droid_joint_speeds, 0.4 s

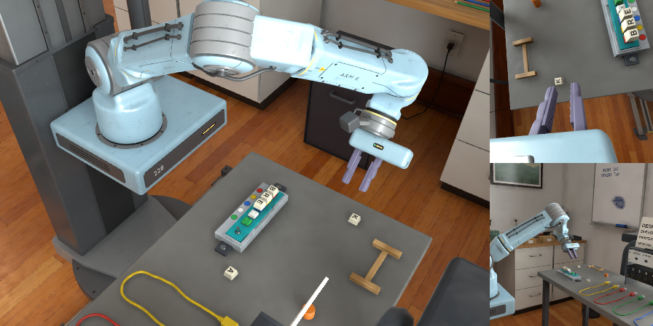R joints -163 -57 -122 90 -122 127 -77, 603 26 887, -1 -70 -72, -100 1 1, 22. Torso joints 427. Camera 819 -597 1529, -42 59 -69, 81 58 0

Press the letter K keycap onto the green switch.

[0.01, -0.26, 0.18, -0.17, -0.45, 0.30, -0.22, 0.69, 0.001]
